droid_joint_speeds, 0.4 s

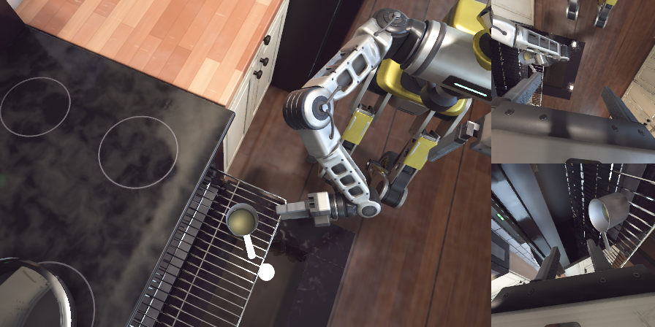R joints 95 23 -127 100 -134 113 -120, 498 -273 187, 44 -83 -33, -7 34 -94, 50. L joints 148 -16 -129 35 -16 112 -135, 400 -54 557, 0 0 -100, 0 100 0, 110. Torso joints 255. Camera 701 -340 1019, -33 -9 -94, -40 92 5

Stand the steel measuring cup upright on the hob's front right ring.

[-0.63, -0.63, -0.48, -1.24, -0.37, -0.22, -0.12, 0.55, 0.00, 0.00, 0.00, 0.01, 0.00, 0.00, 0.00, 0.00, 0.000]
